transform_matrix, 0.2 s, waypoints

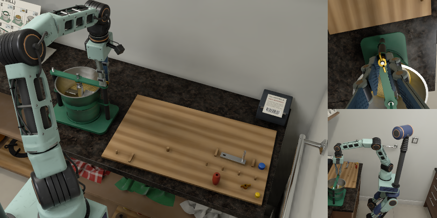R 523 128 1046, 0 0 -100, -99 -13 0, 15. Base. Camera -432 -477 2013, 66 25 -71, 38 -92 2
matrix: 0.127 -0.992 0.000 0.523 -0.992 -0.127 -0.001 0.128 0.001 0.000 -1.000 1.046; gripper: 0.015
base: 0.000 0.000 0.000

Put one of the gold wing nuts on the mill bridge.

matrix: 0.489 -0.873 -0.005 0.523 -0.873 -0.489 -0.003 0.128 0.000 0.005 -1.000 1.046; gripper: 0.044
